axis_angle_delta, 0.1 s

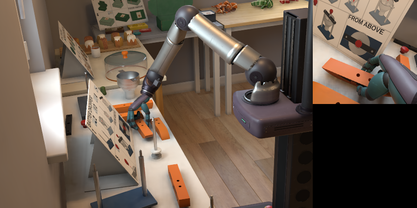R 506 -247 783, -7 38 -92, 98 17 0, 35, tips 15 20 124, 24 70 126, 6 71 125, -9 40 66, -21 39 60. Base. Camera 650 1450 1668, -12 -90 -42, -98 16 -8

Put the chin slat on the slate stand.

position: 0.0 0.0 0.0; gripper: 1.6; thumb: 0.3 3.0 -1.0; index: -0.2 -1.5 -0.5; middle: -0.1 -1.2 -0.5; ring: 0.0 0.0 -0.3; little: 0.0 0.0 -0.3
